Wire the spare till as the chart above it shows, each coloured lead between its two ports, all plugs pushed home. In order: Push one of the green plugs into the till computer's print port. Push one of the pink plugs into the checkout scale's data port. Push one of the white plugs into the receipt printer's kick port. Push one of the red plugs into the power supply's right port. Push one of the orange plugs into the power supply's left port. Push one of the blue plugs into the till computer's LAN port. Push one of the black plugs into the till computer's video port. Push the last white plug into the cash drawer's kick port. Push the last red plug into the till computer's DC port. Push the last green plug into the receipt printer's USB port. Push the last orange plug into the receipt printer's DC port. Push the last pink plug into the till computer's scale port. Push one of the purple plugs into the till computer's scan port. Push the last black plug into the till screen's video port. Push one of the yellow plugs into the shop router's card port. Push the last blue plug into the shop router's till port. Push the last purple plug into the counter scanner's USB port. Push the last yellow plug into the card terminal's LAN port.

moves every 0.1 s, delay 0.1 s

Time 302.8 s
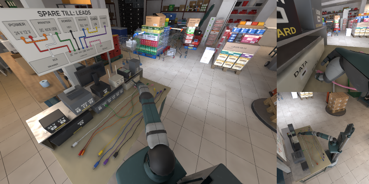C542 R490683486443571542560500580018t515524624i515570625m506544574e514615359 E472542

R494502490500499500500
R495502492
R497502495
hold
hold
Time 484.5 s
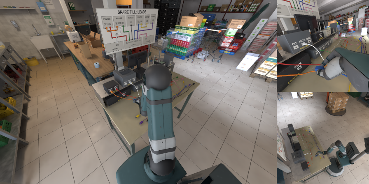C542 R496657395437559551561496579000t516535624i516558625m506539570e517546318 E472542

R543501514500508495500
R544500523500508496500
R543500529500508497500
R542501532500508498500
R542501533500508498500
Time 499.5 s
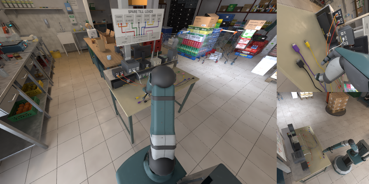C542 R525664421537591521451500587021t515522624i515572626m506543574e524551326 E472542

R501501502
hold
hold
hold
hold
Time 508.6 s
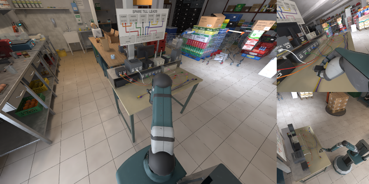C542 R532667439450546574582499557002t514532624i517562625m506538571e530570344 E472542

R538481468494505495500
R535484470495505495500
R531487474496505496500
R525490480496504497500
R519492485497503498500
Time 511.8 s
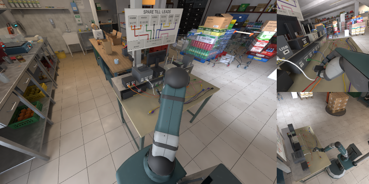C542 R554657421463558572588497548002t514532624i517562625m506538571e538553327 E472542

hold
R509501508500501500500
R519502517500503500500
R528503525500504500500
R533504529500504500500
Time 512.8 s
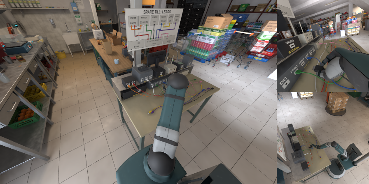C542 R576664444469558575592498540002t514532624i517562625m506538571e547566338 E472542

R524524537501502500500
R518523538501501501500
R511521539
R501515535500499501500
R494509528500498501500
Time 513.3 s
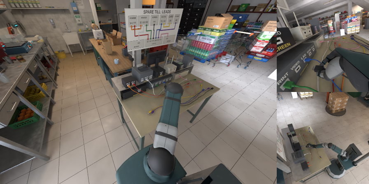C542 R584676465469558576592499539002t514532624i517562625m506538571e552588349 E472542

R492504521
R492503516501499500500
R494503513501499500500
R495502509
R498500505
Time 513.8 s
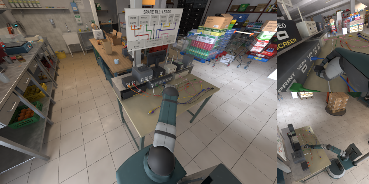C542 R580678474466557575591499541002t514532624i517562625m506538571e550599353 E472542

R499500501500500500500
hold
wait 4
R501500500
hold
hold
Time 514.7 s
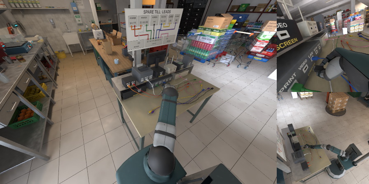C542 R580678475466557575591500541002t514532624i517562625m506538571e550600354 E472542

hold
R497499508494499502500
R493499516489498503500
R492499517492498502500
R493499513497499501500
R495498509
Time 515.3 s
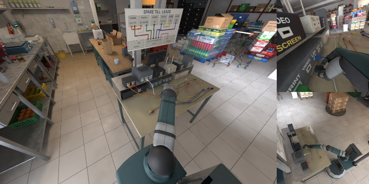C542 R578678480463563568590506543002t514532624i517562625m506538571e549605355 E472542

R497499506500499500500
R498500504
R498500504
R497500504
R496500504
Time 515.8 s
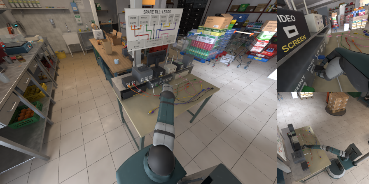C542 R576678483462564567590507544002t514532624i517562625m506538571e548610356 E472542

R494500505
R493501505500499500500
R494500505
hold
hold
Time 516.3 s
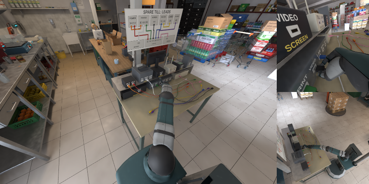C542 R575678484461564567589508544000t510534624i517561625m506538571e547612356 E472542

hold
hold
R496500502499502504500
R495500502497504507500
R494501502496504509500
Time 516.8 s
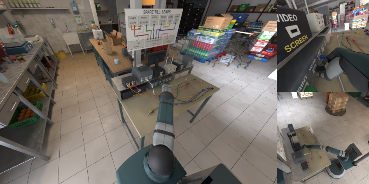C542 R575678485461563567590510543001t510534624i517562625m506538571e547612356 E472542

R494500503496504508500
R491500504497502505500
R489501506
R487502507
R487503507500499500500
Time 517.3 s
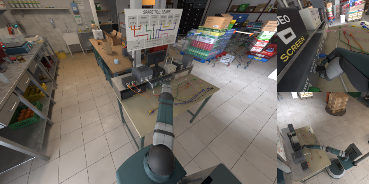C542 R574678485458562566590522537001t510534623i517563626m506538571e547614357 E472542

R489501507
R492500507
R491500507
R491502505
hold
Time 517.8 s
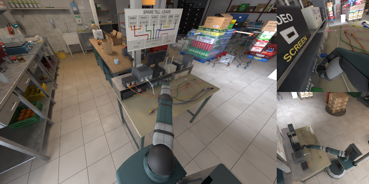C542 R573678486458563566590522537000t508535623i517563626m506538571e546618357 E472542

R491502504500499500500
hold
hold
R495502503500500500500
R499501502
R501501499500501500500
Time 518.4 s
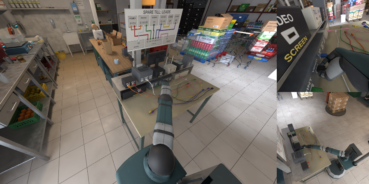C542 R573678487458563566590522537000t508535623i517563626m506538571e546619357 E472542

R501501497
R502500498
R502500498
hold
R502500499
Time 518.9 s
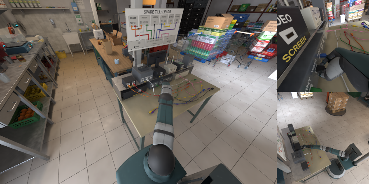C542 R574678485458563566591522536001t510534623i517563626m506538571e547616356 E472542

hold
hold
Rt506520493i502479492m500499501
R502500498t502507498i500493498
Rt500499500i500501500m500500499
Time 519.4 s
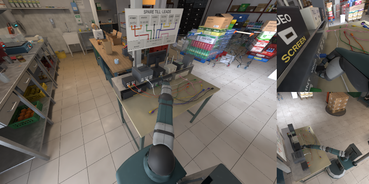C542 R574678485458563566590522536001t510533624i518562626m506537571e547616356 E472542

R501499499t500497500i499503500m500501499
Rt500496500i500505500
R499500500t503489500i499511500m500503502
Rt504490500i498507500m500504503
Rt504494500m500504503
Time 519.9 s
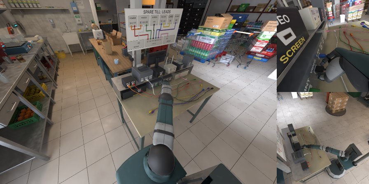C542 R574678485458563566590522536015t511525624i517571626m506539571e547616356 E472542

Rm500503502
hold
R500499499m500502501
R502497497
R504495494
R505494491500501500500
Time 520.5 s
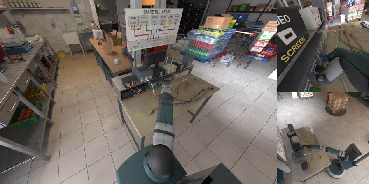C542 R574678485458563566591522536021t514521624i516572626m506543574e547614356 E472542

R506493488
R508491486500501499500
R509489485
R509490486499501499500
R507492488
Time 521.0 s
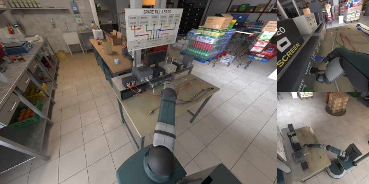C542 R578673478460563567591521535021t514521624i516572626m506544574e549601354 E472542

R504495493
hold
hold
hold
hold
R506495489500501500500t501503500i500496499
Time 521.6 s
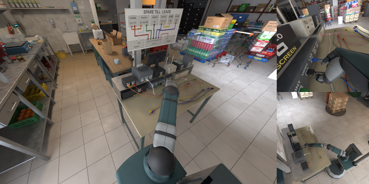C542 R580671475461564567592521534021t514521624i516572626m506544574e549596352 E472542

R513489477500502500500t501507499i500491498m500500499
R518483466500503499500t500503501i499497500m501500500
R519482460499504499500t501508499i501492499m500500499
R517482455498502497500t500498501i500502501m500500501
R512484452497500495500t500498500
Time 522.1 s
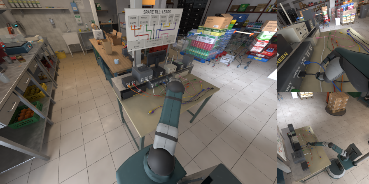C542 R587665462465564568593520530014t515526624i516567625m506543574e552581346 E472542

R504486450495497493500
R496489450494494491500i499502500
R485492454493490489500
R474495460492487489500
R466497467492486489500
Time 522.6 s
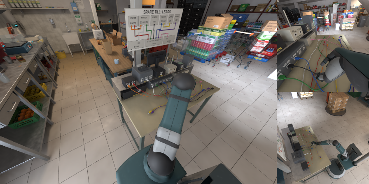C542 R588659436470574561593509536016t515525624i515569625m506544575e550561332 E472542

R462498472492485490500
R459499476493484491500
R457499479493484491500
R456500479494484491500
R455500479494483491500
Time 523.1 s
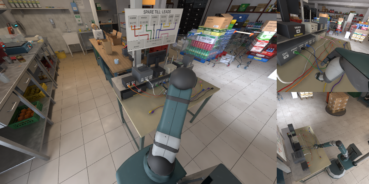C542 R569658420471586543581498559017t515524624i515569625m506544575e542551322 E472542

R455499479494483492500
R456499479495483492500
R456500478495483492500
R455500478495483492500
R455499479496483493500
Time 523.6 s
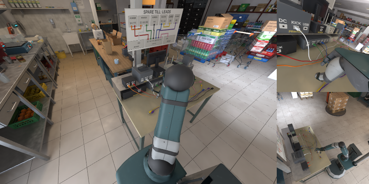C542 R547658408475593526559493580017t515524624i515569625m506544575e533544314 E472542

R455499479496483493500
R455500479497483493500
R455500478497482493500
R455500478497482494500
R455499478497482494500
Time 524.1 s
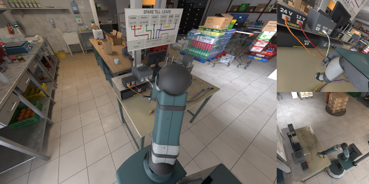C542 R525658395482598513530493595017t515524624i515569625m506544575e526540306 E472542

R455500478497482494500
R454500478498482495500
R454500478498482495500
R454500478498482495500
R453501480498482496500
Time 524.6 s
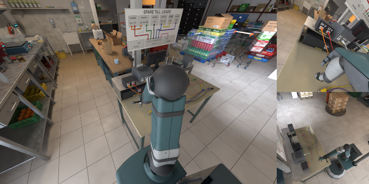C542 R503658383491599505497495600017t515524624i515569625m506544575e520537299 E472542

R452502483499482496500
R448504489499482496500
R447507497499482496500
R451509506499486497500
R458510513499490498500
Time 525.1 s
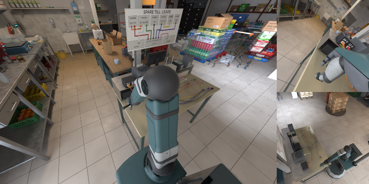C542 R480660377499600501464499593017t515524624i515569625m506544575e514538300 E472542

R467508513500493499500
R475506510500495500500
R485503505
hold
R499500500
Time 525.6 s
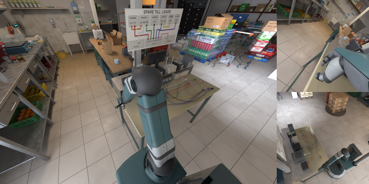C542 R465664382501600500453501588017t515524624i515569625m506544575e507543308 E472542

hold
B500500499
B497500495
B493500486
B487500476
R501499500 B482501466
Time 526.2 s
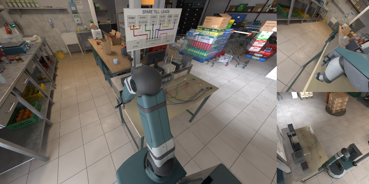C542 R465664382501600500453500588017t515524624i515569625m506544575e507543308 E472542

B477501457
B473501449
R501500500 B468502442
B464502434
R501500500500500500500 B462502429
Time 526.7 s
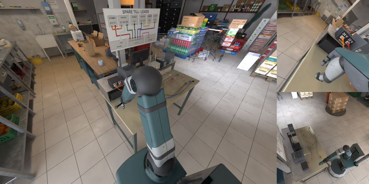C542 R465664382501600500453500589017t515524624i515569625m506544575e507543308 E472542

B460503425
R500500500 B457503420
B456503419
R501499499 B456503419
B456504418
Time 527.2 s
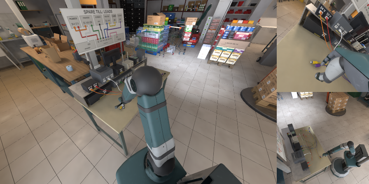C542 R465664382501600500454500589017t515524624i515569625m506544575e506543309 E472542

B456504419
B458503424
B461503429
B464503432
B466502439
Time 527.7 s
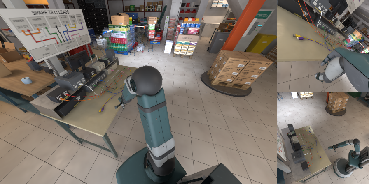C542 R465664382501600500453500589017t515524624i515569625m506544575e506543309 E472542

B470502448
B475502454
B480501462
R499501501 B485501473
R499500499 B490501482
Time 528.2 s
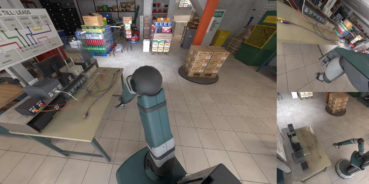C542 R465664382501600500454500589017t515524624i515569625m506544575e506543309 E472542

B496501490
B502501493
R499500501 B509501488
B517500478
R500501501 B524500467
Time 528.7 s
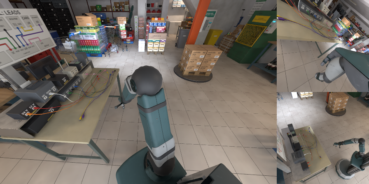C542 R465664382501600500453500588017t515524624i515569625m506544575e506543309 E472542

B531499458
R501500501 B538499449
B544498442
B550497435
R500501501 B555496429
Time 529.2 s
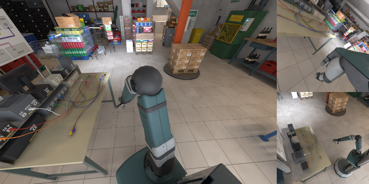C542 R465663382501600500453500589017t515524624i515569625m506544575e507543309 E472542

B560496425
B563495421
R501500501 B566494417
B568494416
B570494417
